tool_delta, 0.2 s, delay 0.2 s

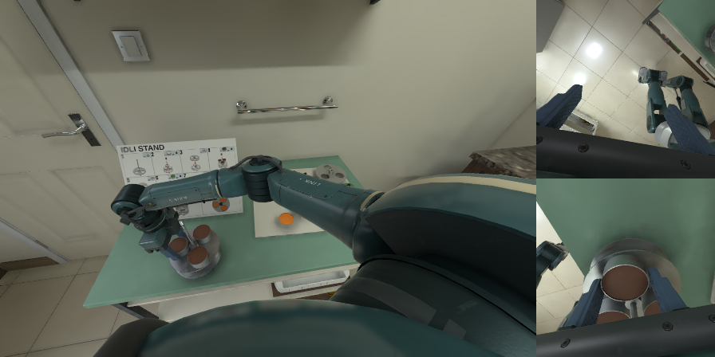R -269 509 272, 17 99 1, -7 0 100, 59. L -471 95 -106, 0 100 0, 83 0 56, 110. Base. Head -34 41. Camera 597, 0 66 75, 100 0 0

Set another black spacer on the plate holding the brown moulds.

R499500490500500500506 E500500
